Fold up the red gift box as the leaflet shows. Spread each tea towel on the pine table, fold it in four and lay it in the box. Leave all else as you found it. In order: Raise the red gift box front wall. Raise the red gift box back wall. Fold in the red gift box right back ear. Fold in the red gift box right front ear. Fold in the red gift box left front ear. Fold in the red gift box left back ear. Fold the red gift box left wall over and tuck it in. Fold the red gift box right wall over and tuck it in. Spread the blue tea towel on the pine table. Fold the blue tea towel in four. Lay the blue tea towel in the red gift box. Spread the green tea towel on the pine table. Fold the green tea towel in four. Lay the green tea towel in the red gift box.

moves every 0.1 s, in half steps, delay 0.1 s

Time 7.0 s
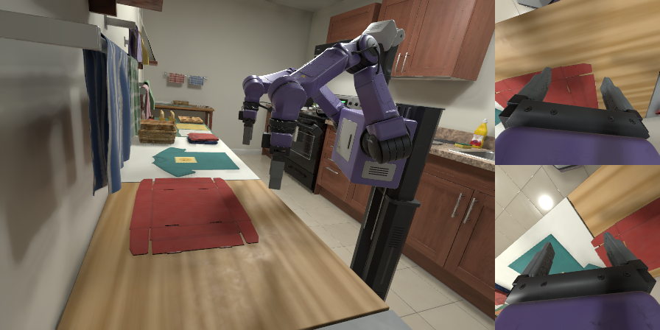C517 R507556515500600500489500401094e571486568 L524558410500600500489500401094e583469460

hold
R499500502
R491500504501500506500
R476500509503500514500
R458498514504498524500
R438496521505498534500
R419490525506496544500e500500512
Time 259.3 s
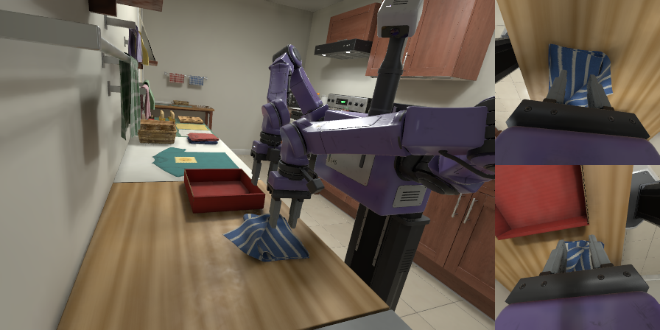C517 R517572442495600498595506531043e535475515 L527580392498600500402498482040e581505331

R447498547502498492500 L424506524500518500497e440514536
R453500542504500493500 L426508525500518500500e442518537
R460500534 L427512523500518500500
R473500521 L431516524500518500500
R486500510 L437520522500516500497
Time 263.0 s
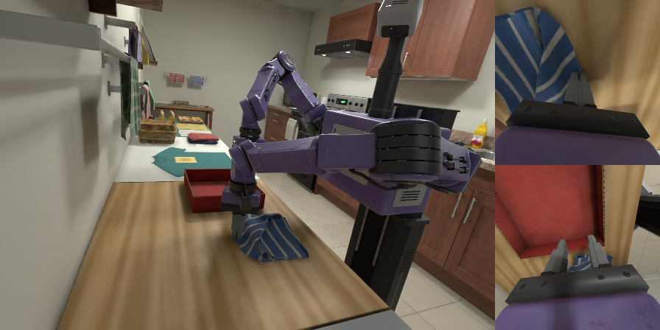C517 R506572452500600500595500531040e532479522 L503597401499600500400499508002e561517345

L503484499498502492500
L506472499498502487500
L508464498496502483500
L514456497496504483500
L519452495496506483500e500482507
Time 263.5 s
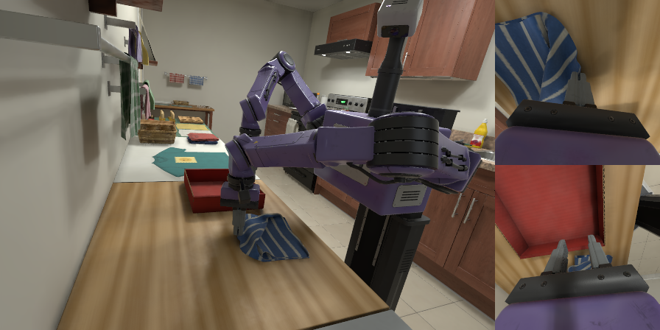C517 R506572452500600500595500531040e532479522 L505592401507600498401508509002e560514347

L524452491499508490500
L530454490501508498500
L535458489502510504500
L541462487503510507500
L543468487502512508500
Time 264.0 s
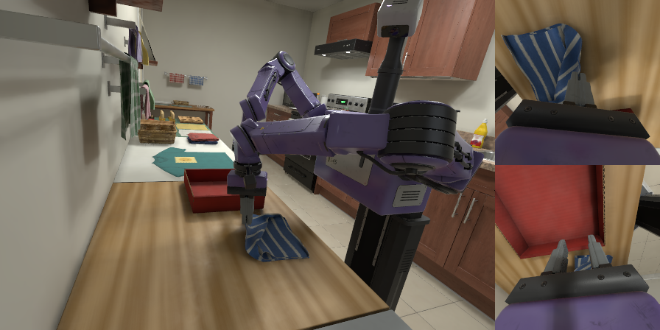C517 R506572452500600500595500531040e532479522 L511583399509600498402509515002e565510343

L546474486502514508500
L548480487503514511500
L551482487503514511500
L551490487504514512500
L550496484504514512500e552510457
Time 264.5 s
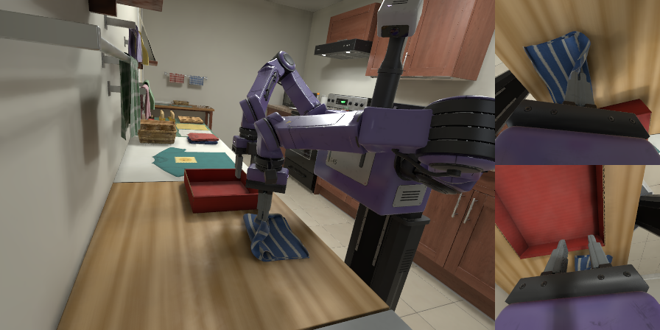C517 R506572452500600500595500531040e532479522 L521578396500600500403501525002e575508334

L550506484504514512500e553520455
L548512483504514512500e552528457
L547520484506514513500
L545524483506514513500
L544528485506514513500
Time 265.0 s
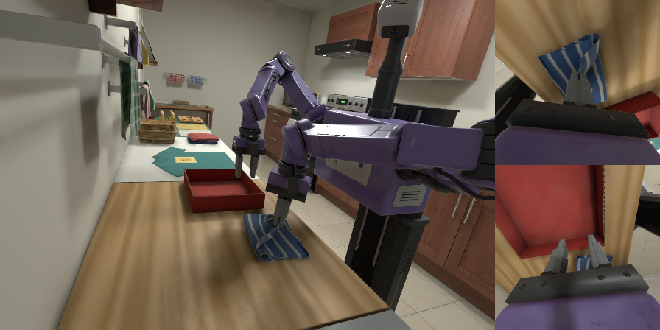C517 R506572452500600500595500531040e532479522 L530581393491600504407490534002e586513325

L541530487504514512500
L540536489504514512500
L536538492504512512500
L531538491504510509500
L524534491503508507500
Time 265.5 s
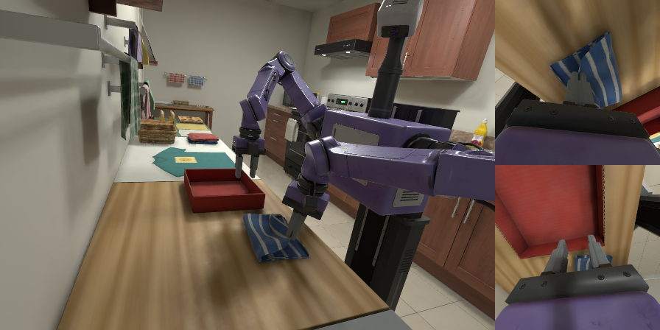C517 R506572452500600500595500531040e532479522 L538588390483598508411481542002e597520319

L517528492
L512522496501504503500
L507514497
hold
hold
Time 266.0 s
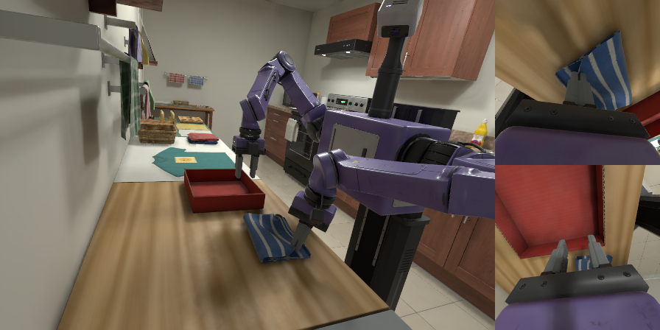C517 R506572452500600500595500531040e532479522 L541592389482598509413479544002e600523318

hold
hold
L503498499500500500510
L506496499499500497516
L507494497498500496500
L507494497496500495510
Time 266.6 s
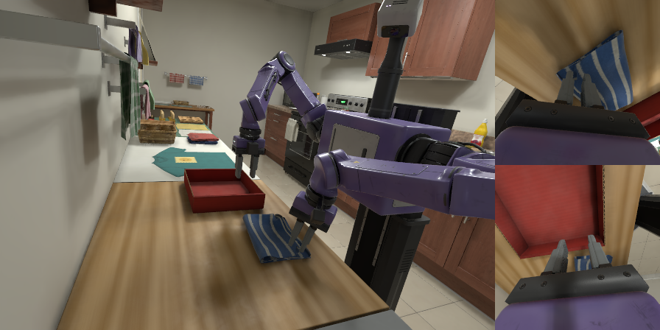C517 R506572452500600500595500531040e532479522 L541592389483598509413480544018e600522318

L508494495496500495500
L507492497497498493505
L503480495498490492500
L499466497497480489505
L496456495497474489500
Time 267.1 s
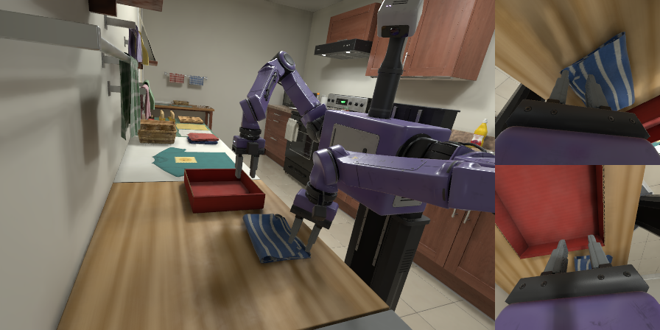C517 R506572452500600500595500531040e532479522 L542589388487599506410486541038e599520319

L495452497497470489506e484472511
L493452496497470489500
L495454497498472487500
L495468497499480490500
L498482499499488494500
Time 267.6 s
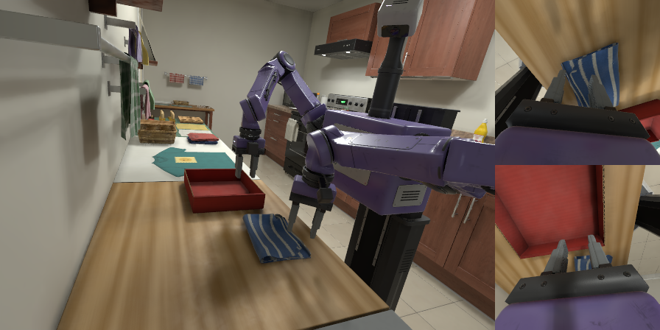C517 R506572452500600500595500531040e532479522 L541580387494600503403494522044e597514321

hold
hold
hold
R501498491 L494500499500498500500
R503500480 L488500497501496498500
R502500466501500498500 L478502494499492497500
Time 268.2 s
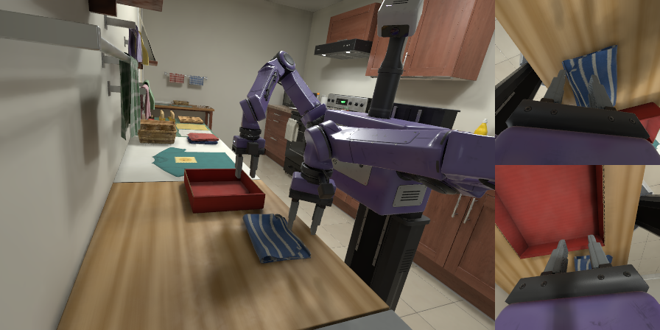C517 R506572451500600500595500531040e532479521 L541579387495600502402494520044e596513321

R503502457501502498500 L472502492499488497497
R503502445 L467502489499486497500
R503504441499504497500 L462504489499484497500
R506506438 L460504489499482497500
R505508439498504499500 L460506489499482497500
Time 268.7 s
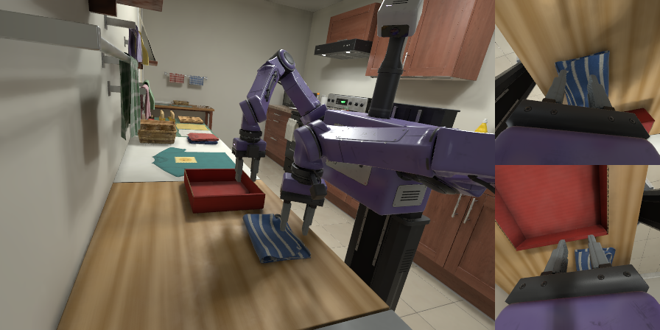C517 R507573441501600501596499530040e530479510 L535580385497600502401497511041e591511323

R505510442500504500500e488512448 L460508489499480497500
R504512444500504500497e489514449 L461508488499480497497
R506518445 L461512488499480497500
R505524447499504497500 L460514489499482497500
R505536449 L461520490499482497500
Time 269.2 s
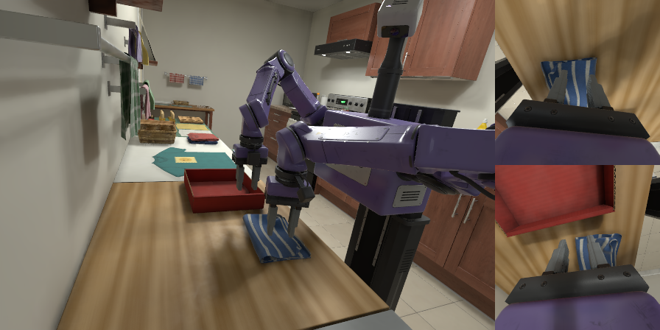C517 R508575429502600501596498527037e528481499 L526581383499600501400499497038e586511326

R505544454499504497500 L464524490499482497500e473512509
R505552461500504500500 L470528491499482497500
R506554468500504500500 L476532493499482497497
R503558476500504500500 L482536496499482497500
R503558483 L488542497501482498500
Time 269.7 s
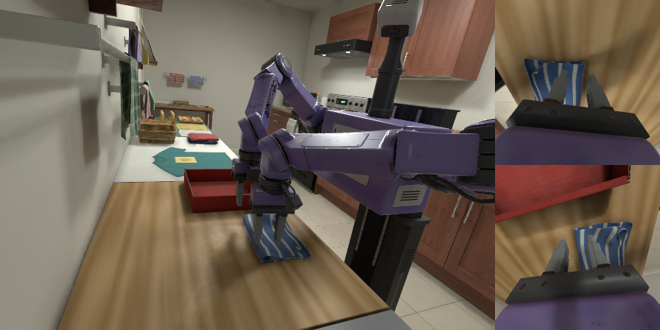C517 R509585421503600502597497524037e525486488 L520587381502600501401502484035e581513328

R502556489 L494542499501488498500
R500550496 L497542501501492498500
R501538498 L500536500
R500528500 L500528500
R500516500 L500518500
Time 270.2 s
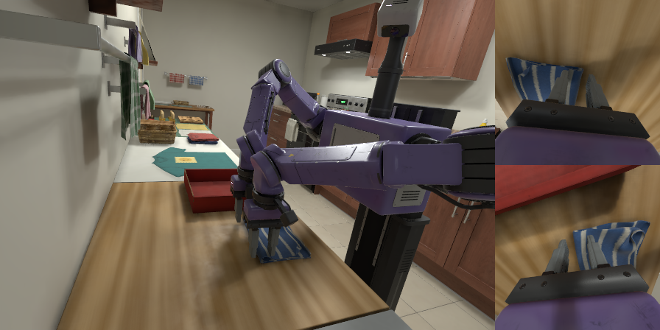C517 R509595419503600501597497523037e523491484 L519595381503600501403504477035e578516329

R500508500
hold
hold
hold
R502502501501502498495 L501502498500500500496
